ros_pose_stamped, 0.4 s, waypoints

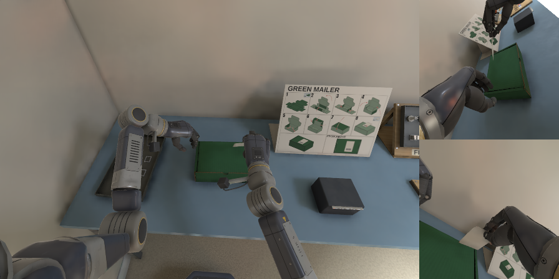R 544 -96 993, 74 2 -67, 67 2 74, 0, tips 15 42 124, 22 52 126, 4 54 125, -13 48 120, -28 50 110. L 558 113 938, 7 -16 -98, -43 89 -17, 22, tips 14 -28 124, 21 -65 125, 4 -65 125, -12 -66 122, -27 -68 109. Base. Camera 111 5 1503, 65 4 -76, 6 -100 0
right_pose: {position: {x: 0.5440, y: -0.0963, z: 0.9933}, orientation: {x: 0.635, y: 0.656, z: 0.292, w: 0.285}}
right_gripper: {position: 0.0000}
right_thumb: {thumb_x: 0.0155, thumb_y: 0.0420, thumb_z: 0.1238}
right_index: {index_x: 0.0220, index_y: 0.0515, index_z: 0.1258}
right_middle: {middle_x: 0.0043, middle_y: 0.0541, middle_z: 0.1247}
right_ring: {ring_x: -0.0125, ring_y: 0.0480, ring_z: 0.1204}
right_little: {little_x: -0.0280, little_y: 0.0496, little_z: 0.1097}
left_pose: {position: {x: 0.5576, y: 0.1131, z: 0.9383}, orientation: {x: -0.221, y: 0.971, z: -0.085, w: 0.019}}
left_gripper: {position: 0.0217}
left_thumb: {thumb_x: 0.0145, thumb_y: -0.0285, thumb_z: 0.1243}
left_index: {index_x: 0.0208, index_y: -0.0651, index_z: 0.1254}
left_middle: {middle_x: 0.0040, middle_y: -0.0654, middle_z: 0.1253}
left_ring: {ring_x: -0.0124, ring_y: -0.0660, ring_z: 0.1219}
left_little: {little_x: -0.0274, little_y: -0.0679, little_z: 0.1095}
base: {forward: 0.0000, left: 0.0000, turn_left: 0.000}

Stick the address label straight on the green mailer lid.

right_pose: {position: {x: 0.5452, y: -0.0507, z: 0.9642}, orientation: {x: 0.603, y: 0.623, z: 0.358, w: 0.347}}
right_thumb: {thumb_x: 0.0182, thumb_y: 0.0561, thumb_z: 0.1185}
right_index: {index_x: 0.0202, index_y: 0.0410, index_z: 0.1212}
right_middle: {middle_x: 0.0046, middle_y: 0.0499, middle_z: 0.1226}
right_ring: {ring_x: -0.0122, ring_y: 0.0477, ring_z: 0.1201}
right_little: {little_x: -0.0279, little_y: 0.0496, little_z: 0.1097}
left_pose: {position: {x: 0.5813, y: 0.0869, z: 0.9327}, orientation: {x: -0.156, y: 0.984, z: -0.087, w: 0.013}}
left_gripper: {position: 0.0219}
left_thumb: {thumb_x: 0.0146, thumb_y: -0.0282, thumb_z: 0.1243}
left_index: {index_x: 0.0206, index_y: -0.0652, index_z: 0.1256}
left_middle: {middle_x: 0.0040, middle_y: -0.0655, middle_z: 0.1254}
left_ring: {ring_x: -0.0125, ring_y: -0.0659, ring_z: 0.1219}
left_little: {little_x: -0.0274, little_y: -0.0677, little_z: 0.1094}
